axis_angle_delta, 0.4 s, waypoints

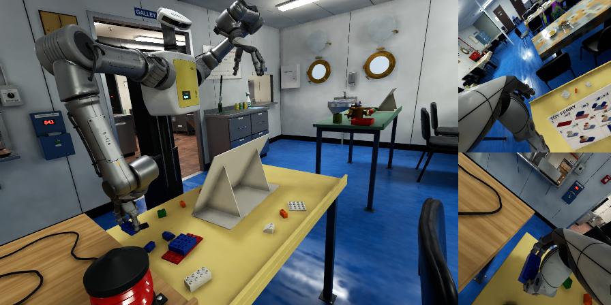R 131 -541 70, -2 1 -100, -94 34 2, 57, tips 13 14 134, 26 87 135, 8 87 135, -11 47 60. L 432 -42 542, -9 5 -99, -97 21 10, 104, tips 9 10 133, 25 -112 135, 6 -113 135, -11 -113 131. Base. Camera 683 -1054 477, -32 91 -27, 95 31 -8

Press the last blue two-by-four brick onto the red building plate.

right position: 9.1 -1.8 2.2; rotation: 0.03 0.00 1.00 4.7; gripper: 4.2; thumb: 0.4 4.3 -1.2; index: -0.2 -2.4 -0.5; middle: -0.1 -2.3 -0.6; ring: 0.0 0.0 0.0
left position: 0.1 0.0 0.0
base: 0.0 0.0 0.0
